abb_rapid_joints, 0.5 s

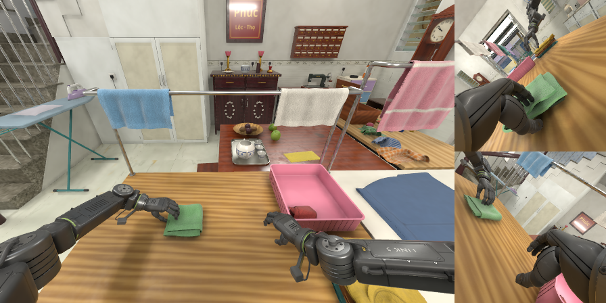R joints 87 65 -121 134 -7 -42 93, 456 -144 882, 36 20 -91, 80 43 41, 45, tips 12 11 105, 18 68 106, 4 68 105, -11 68 102, -23 69 92. L joints 61 41 -80 48 144 -71 -104, 563 227 802, 2 -40 -92, -5 92 -40, 35, tips 13 -16 104, 18 -63 105, 3 -63 105, -11 -64 102, -23 -66 91. Torso joints 690. Base. Head 0 32. Camera 143 0 1382, 85 0 -53, 0 -100 0
T_ROB_R: MoveAbsJ [87.1,65.0,-120.9,133.7,-7.3,-41.7,92.8], vmax, fine, tool0;
T_ROB_R: g_MoveTo 44.8;
T_ROB_R: Set_thumb [12.4,10.5,104.9];
T_ROB_R: Set_index [17.8,67.9,105.8];
T_ROB_R: Set_middle [3.8,68.0,105.0];
T_ROB_R: Set_ring [-10.6,67.7,102.3];
T_ROB_R: Set_little [-23.3,69.0,92.0];
T_ROB_L: MoveAbsJ [61.4,41.0,-79.6,48.0,144.2,-71.4,-104.0], vmax, fine, tool0;
T_ROB_L: g_MoveTo 35.1;
T_ROB_L: Set_thumb [12.6,-15.7,104.2];
T_ROB_L: Set_index [17.8,-63.4,105.3];
T_ROB_L: Set_middle [3.5,-63.3,105.1];
T_ROB_L: Set_ring [-10.6,-64.4,102.0];
T_ROB_L: Set_little [-23.1,-65.9,91.5];
Set_torso [690.1];
Set_base [0.0,0.0,0.0];
Set_head [0.0,31.9];

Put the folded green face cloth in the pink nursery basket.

T_ROB_R: MoveAbsJ [87.2,65.0,-120.9,133.6,-7.1,-41.5,92.7], vmax, fine, tool0;
T_ROB_R: g_MoveTo 44.9;
T_ROB_R: Set_thumb [12.8,10.1,105.0];
T_ROB_R: Set_index [17.8,67.8,105.8];
T_ROB_R: Set_middle [3.8,68.0,104.9];
T_ROB_R: Set_ring [-10.4,68.5,102.4];
T_ROB_R: Set_little [-23.3,69.2,92.0];
T_ROB_L: MoveAbsJ [62.7,40.9,-82.5,51.2,143.6,-67.7,-101.7], vmax, fine, tool0;
T_ROB_L: g_MoveTo 35.7;
T_ROB_L: Set_thumb [12.7,-15.4,104.4];
T_ROB_L: Set_index [17.8,-63.3,105.3];
T_ROB_L: Set_middle [3.5,-63.5,105.1];
T_ROB_L: Set_ring [-10.6,-64.2,101.9];
T_ROB_L: Set_little [-23.1,-65.8,91.5];
Set_base [0.1,-0.2,0.0];
Set_head [0.0,32.0];
